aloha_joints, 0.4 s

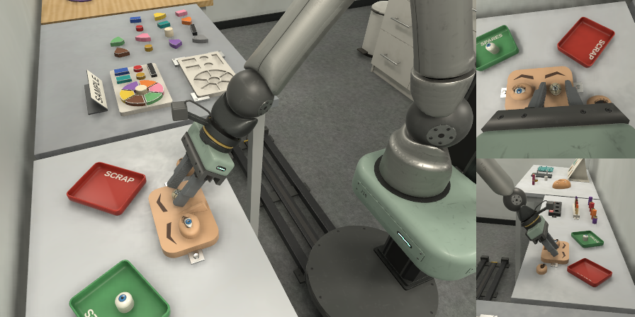R joints -142 -16 -148 126 -35 3 -155, 566 -60 36, 64 1 -77, 0 -100 -1, 38. Torso joints 344. Camera 619 379 513, -27 -68 -68, -93 37 0
[-2.477, -0.271, -2.580, 2.194, -0.618, 0.044, -2.704, 0.34, 0.344]

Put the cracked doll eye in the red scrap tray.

[-2.478, -0.271, -2.578, 2.195, -0.731, 0.044, -2.590, 0.16, 0.344]
